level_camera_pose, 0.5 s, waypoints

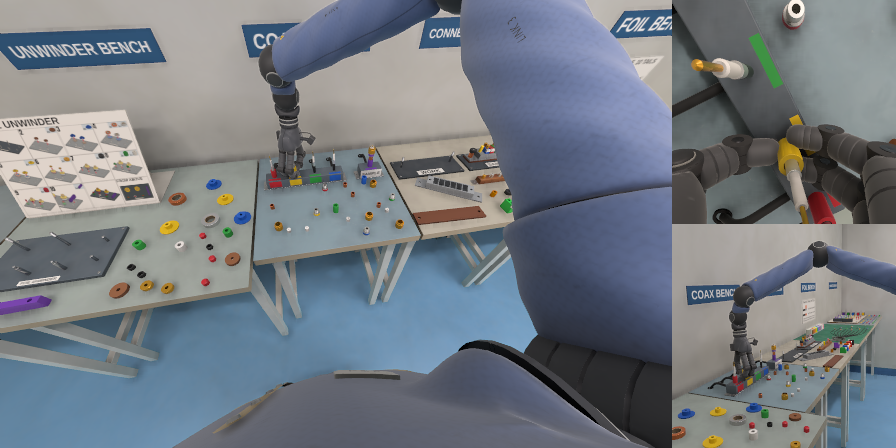R -156 526 690, -3 100 -9, -33 -10 -94, 3, tips 0 -14 157, 15 11 159, -15 10 158. Base. Camera 568, 0 77 64, 100 0 0
R461632422497600491467490406003t500500500i500500500m500500500 B500500500

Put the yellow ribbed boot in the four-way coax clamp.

R460632422497600491467490406000i500499500m500499500
